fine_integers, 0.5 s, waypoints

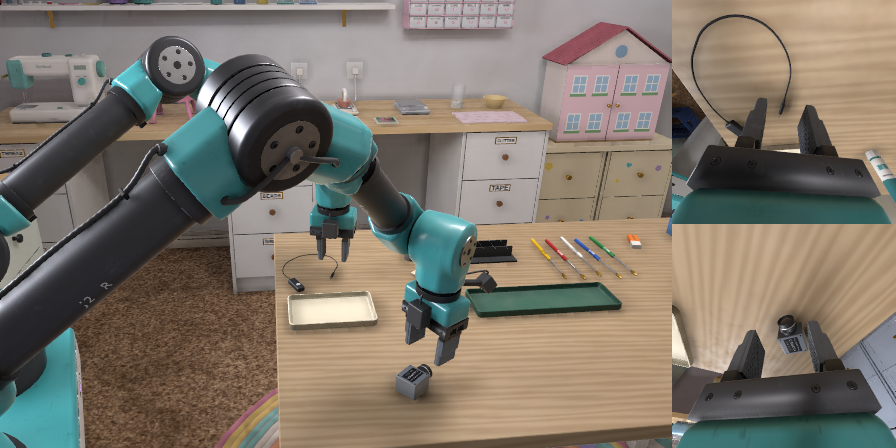R 690 -123 869, -2 6 -100, 25 -97 -6, 55. L 692 277 851, 2 2 -100, 83 -56 0, 41. Camera 232 -782 1433, 37 84 -41, 92 -40 0
69024,-12261,86868,-30531,-3950,146,5500,69167,27690,85132,-27672,-14634,-361,4054

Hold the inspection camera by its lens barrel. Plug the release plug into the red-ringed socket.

69410,-12155,85065,-30766,-6405,2,5500,69145,27689,84509,-28281,-13754,19,4054
